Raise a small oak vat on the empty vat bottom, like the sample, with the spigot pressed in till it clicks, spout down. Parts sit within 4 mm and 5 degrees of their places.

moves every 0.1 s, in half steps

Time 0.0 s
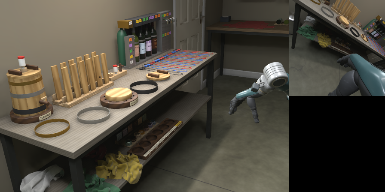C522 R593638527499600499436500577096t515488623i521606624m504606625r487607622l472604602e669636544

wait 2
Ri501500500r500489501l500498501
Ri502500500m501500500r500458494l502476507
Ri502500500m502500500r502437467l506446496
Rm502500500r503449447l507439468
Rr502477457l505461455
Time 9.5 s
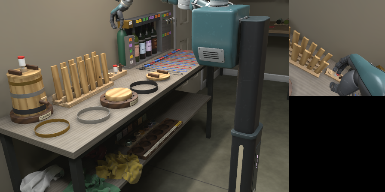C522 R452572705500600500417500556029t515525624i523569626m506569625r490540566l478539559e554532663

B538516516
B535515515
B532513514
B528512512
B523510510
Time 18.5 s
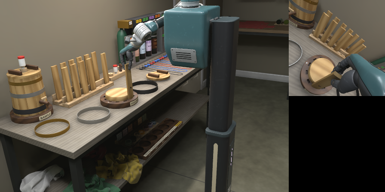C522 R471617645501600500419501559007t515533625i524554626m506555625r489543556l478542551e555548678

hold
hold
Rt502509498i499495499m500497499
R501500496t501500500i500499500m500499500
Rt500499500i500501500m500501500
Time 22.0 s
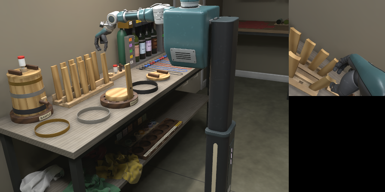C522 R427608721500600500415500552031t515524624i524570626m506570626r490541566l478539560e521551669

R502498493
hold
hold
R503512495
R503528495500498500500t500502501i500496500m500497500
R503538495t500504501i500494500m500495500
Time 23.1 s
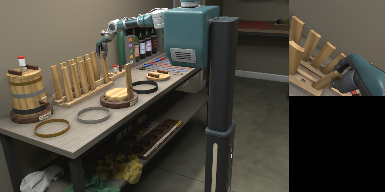C522 R427620720500600500414500551012t515533625i524559626m506560626r490541566l478539560e520556668

Rt500506500i500493500m500494500
Rt500501499i500498499m500494499
Rt500506498i499496498m500498499
Rt501513495i498494497m500497497r500500498l501501498
Rt502519494i498492497m500495497r500500497
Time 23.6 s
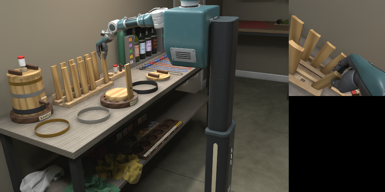C522 R427620721500600500414500551008t515533625i524556626m506556626r490541566l478539559e520556668

Rl501501497
Ri498491497m499494497r500500497
Rr500500497l501500498
R503494495m499493497l500500498
Rr500500497l500500498
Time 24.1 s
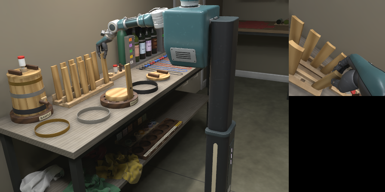C522 R427620721500600500414500551007t515535625i524556626m506556625r490540561l479540555e520556668

hold
R503496495r500501497l500501498
hold
hold
R502480493r500501498l500501498
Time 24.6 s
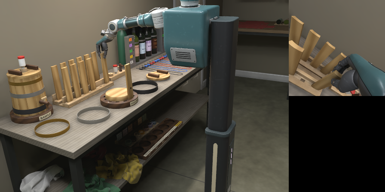C522 R427620721500600500414500551007t515535625i524556626m506556625r490541558l478541553e520556668

R502458493
R506436492
R510426483r499501499
R526440458499494498500
R546466432499490498500
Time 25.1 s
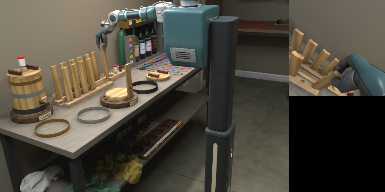C522 R430605717500600500413500550006t515535625i524556626m506556625r490543556l478542551e527548672

R558486414499488498500
R562496407499488498500e586484521
R562500405499488496500e574484514
R561500403499486496500
R561500403499484496500
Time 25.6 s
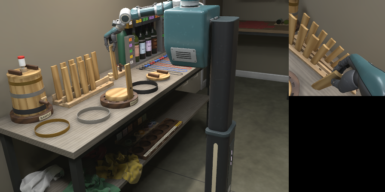C522 R447604694502600501408502540006t515535625i524556626m506556625r489543556l478542551e551543678

R562500405499484498500
R562500405498482499500
R562500405498478499500
R562500405499478498500e555504496
R562502405499478498500e554500494
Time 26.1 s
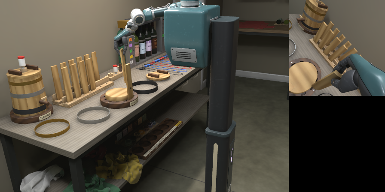C522 R464603669503600501403502523006t515535625i524556626m506556625r489543556l478542551e568544678

R556506413498480499500
R547514426499484498500
R529526451499490498500
R511538479
R500528494498498501500
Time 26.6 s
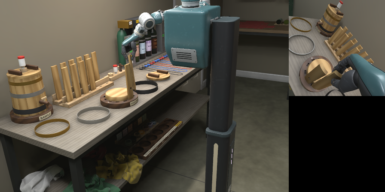C522 R474609654503600501401503512006t515535625i524556626m506556625r489543556l478542551e575546677

R499512496
hold
hold
hold
hold
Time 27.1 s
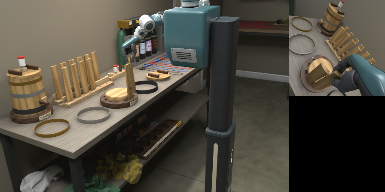C522 R474610654503600500401503511006t515535625i524556626m506556625r489543556l478542551e575547677

hold
hold
R499498498
R499500498
R499500498
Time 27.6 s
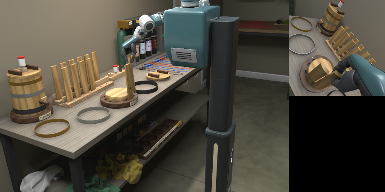C522 R474610654503600500401503511006t515535625i524556626m506556625r489543556l478542551e575547677

hold
hold
R502506493500494506500
R505510488499490511500
R506510490
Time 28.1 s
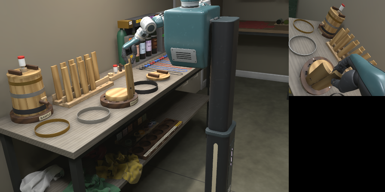C522 R474612653498600500400498507006t515535625i524556626m506556625r489543556l478542551e577548677

R502508493499498504500
R498508494
R499510496
R499512496
R501516496
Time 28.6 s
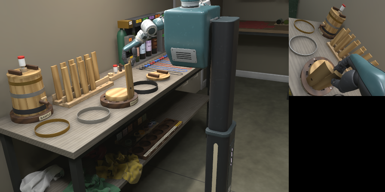C522 R474615653497600499400497506006t515535625i524556626m506556625r489543556l478542551e577549677

R501518498502500499500
R499520498501500498500
R499512496
hold
hold
hold
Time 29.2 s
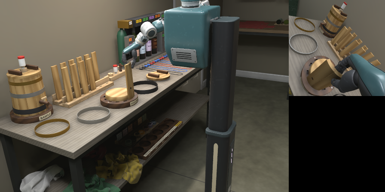C522 R474618653498600499400498506007t515534625i524557626m506557626r489543556l478542551e576550677

Rt501508498i499496499m500496499
R501500498t499500500i500499500m500499500
Rt500499500i500501500m500501500
R501498496t500499500i500502500m500502500
R501486496t500499500i500503500m500503500
R499466496t500498500i500503500m500503500
R494444500t500493499i500509499m500508499r500500503l501498502
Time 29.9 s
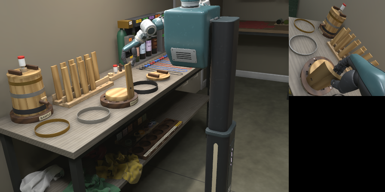C522 R474613653498600499400498506014t514531625i524560626m506560626r489543556l478542551e576549677

R482434509500504500500t501491499i500510499m500510499r500499504l501497503e492476500
R453454527500512500500t501494500m500508500r500498507l500498505
R426484542500516500500l500499504
R412500550499518498500r500500504
R412502550500518500500r500500502l501500502
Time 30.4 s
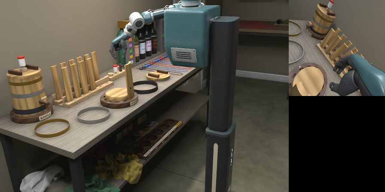C522 R457606663499600499402499518030t515524625i524569625m506569626r490541564l478539557e563545678

R416500549502520499500r500500502l501500502e417494499
R416498551502520499500e418492495
R416498551501520502500l500500502e419496490
R414502551501520502500r500499501e413504485
R414500551502520499500e412504480
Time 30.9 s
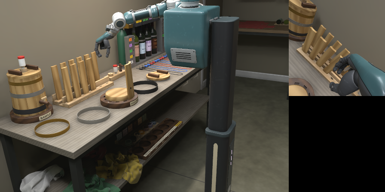C522 R433607678500600499407500536030t515524625i524569625m506569626r490540566l478539560e540544676

R416500549502518499500e410506474
R416502549502518499500e408514466
R420502548502518499500e406518458
R436502540502516501500e421518461
R456498528502512501500e439516466
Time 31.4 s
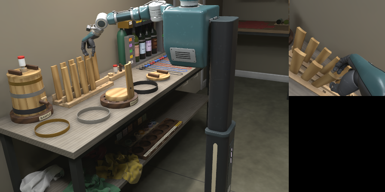C522 R412608690500600499414501550030t515524625i524569625m506569626r490540566l478539560e516546667

R479500514e465514478
Re483506490
hold
hold
hold
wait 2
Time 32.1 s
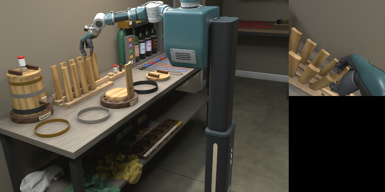C522 R410608692500600500414500551030t515524625i524569625m506569626r490540566l478539560e512547664

R503498495
hold
hold
hold
R501514498
R501530498t500504500i500498500m500497500
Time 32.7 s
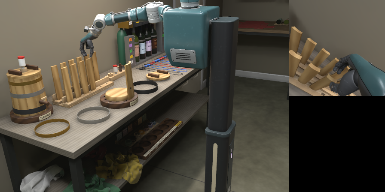C522 R410610692500600500414500551030t515524625i524569625m506569626r490540566l478539560e512548664

R501540498t500506500i500495500m500495500
R501540498t500506500m500494500
R503538495t500506500i500495500m500494500
R501530496t500505500i500495500m500494500
R501516496t500505500i500495500m500494500
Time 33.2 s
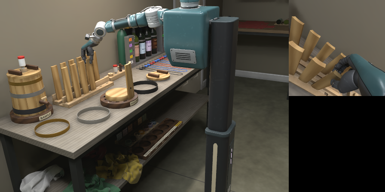C522 R410620692500600500414500551013t515533625i524562625m506560626r490540566l478539560e511553663

Rt500505500i500495500m500494500
Rt500506500i500495500m500494500
R503498497t500501499i500495500m500499499
Rt500505498i500499499m500497498
Rt501511496i499497498m500495497r500501498l501501498
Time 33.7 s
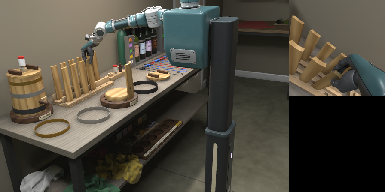C522 R410620692500600500414500551008t515534625i524558625m506557626r490540566l478539560e511554663

Rt501517495i498495498m500493497r500500497
Rt501517495i498493498m499492497l501501497
Rr500500497
Rm499491496r500500497l501500498
Rr500500497l500500498
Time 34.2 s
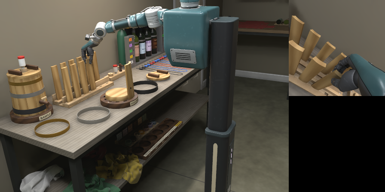C522 R410620692500600500414500551007t515536625i523558625m506557626r490540561l479540555e511554663

hold
R503496497r500501497l500500498
hold
Rr500501497l500501498
R501498496
R501488496
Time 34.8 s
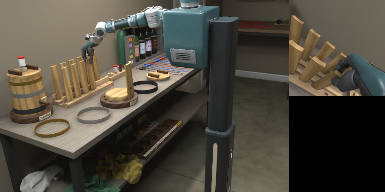C522 R410620692500600500414500551007t515536625i523558625m506557626r490541557l478541553e511554663

R501472496r500501499l500501498
R502448493
R505426488500502500500e509464504
R521430470500508500500r500501499e522452513
R544454439500516500500
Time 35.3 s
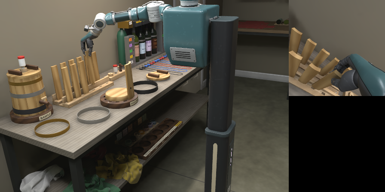C522 R412606690500600500416500554007t515536625i523558625m506557626r490542556l478542551e515545666

R563482415499522498500
R567492408499526498500
R567498408499526498500e532480512
R566500406498526499500e522478507
R566500406497526497500
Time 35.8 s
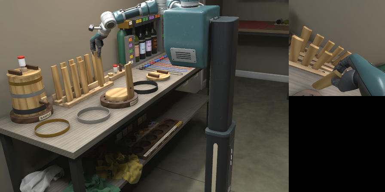C522 R430604667500600500430500571007t515536625i523558625m506557626r490543556l478542551e526537671

R567500408499524496500
R567500408499522498500
R566500406499522498500e495492497
R566500406499522498500e485486491
R566500404499522498500
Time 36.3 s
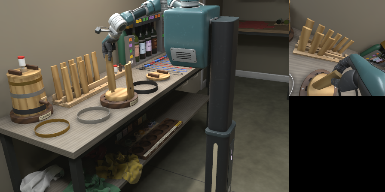C522 R448603643500600500447500585006t515536625i523558625m506557626r490543556l478542551e526534670

R569506426499518496500
R571514463499514496500
R558524491498510499500
R532534504
R509532504499502498500e501512502
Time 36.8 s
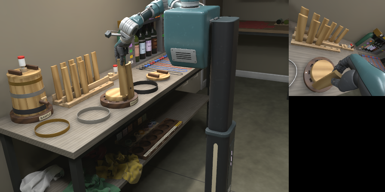C522 R464608635500600499457501590006t515536625i523558625m506557626r490543556l478542551e528537671

R499518498
hold
hold
hold
hold
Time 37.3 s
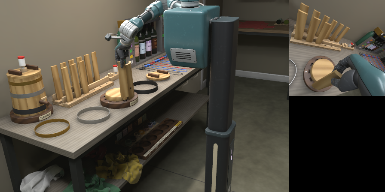C522 R464611635501600499458501591006t515536625i523558625m506557626r490543556l478542551e527538671

hold
hold
hold
R499498496
hold
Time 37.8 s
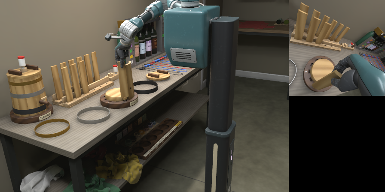C522 R463610635501600499458501591006t515536625i523558625m506557626r490543556l478542551e527538671

hold
hold
R503504505504492501500
R505508513509486502500
R507508511507490502500
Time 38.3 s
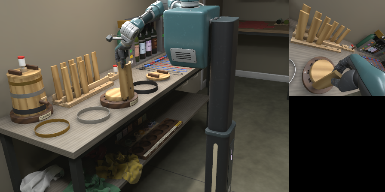C522 R464612637500600502453498588006t515536625i523558625m506557626r490543556l478542551e529538672

R503508503
R499508498501498502500
R499508496
R501512498
R501516498
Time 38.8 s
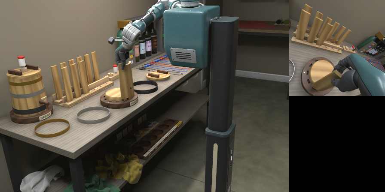C522 R464614638499600503451497587006t515536625i523558625m506557626r490543556l478542551e530540672

R501520498
R501520498
R501514498
hold
R501504498
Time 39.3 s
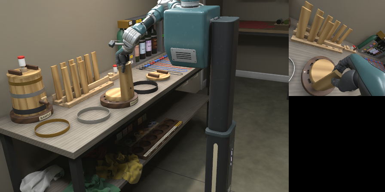C522 R464618638499600503451497587006t515536625i523558625m506557626r490543556l478542551e529542672

hold
R501504498498500499500t501512496i500495498m499494497
R501502496t500504499i500498499m500498499
R501500496t500499500i500501500m500501500
Rt500499500i499501500m500501500
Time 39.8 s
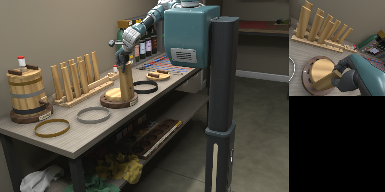C522 R464618638499600502451498587009t515534625i523559625m506558626r490543556l478542551e529542672

R501498496t500498500i500502500m500502500
R501484496t500498500i500503500m500502500
R499466498t500494500i500506500m500506500r500499502l500499501e506478498
R494446502500498500500t500490500i500510500m500510500r500497503e512464499
R484434508500496500500t500492499i500507500r500498506l501498505
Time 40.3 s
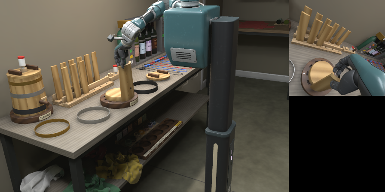C522 R463609638499600502450498587025t515526625i523568625m506566626r490540558l478541552e531537672

R455454526500490500500r500499504l501499504
R429484545500482500500r500500503
R415500555500480500500r500500502l501499503e491504498
R415502555500480500500r500500502e482504494
R416502551500480500500r500500502l501499503e478508493
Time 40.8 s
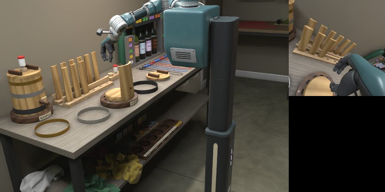C522 R443606651500600501437499578030t515524624i523569625m506569626r490540563l479539557e529536672

R416502551501478502500r500500502l500500502e473510491
R415500553501478502500r500500502e470512489
R415502553501480502500e459516484
R415502553501480502500e451518480
R417502553501478502500
